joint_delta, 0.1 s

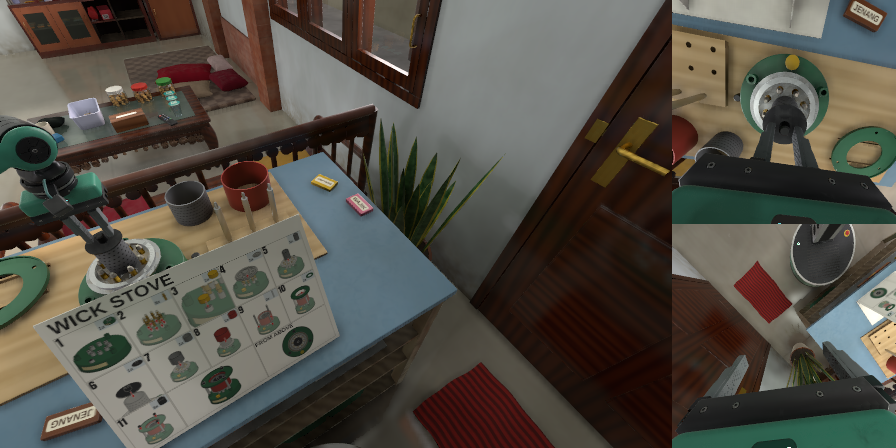R joints 164 71 -126 110 -57 115 -141, 390 -426 543, 0 0 -100, 0 100 0, 110. L joints 113 73 -121 101 95 -79 57, 540 481 214, 1 0 -100, -50 86 -1, 26. Torso joints 687. Base. Head 0 47. Camera 134 0 678, 68 0 -73, 0 -100 0

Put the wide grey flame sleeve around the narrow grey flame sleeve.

L510496511493509480504500 B500500500 E500500
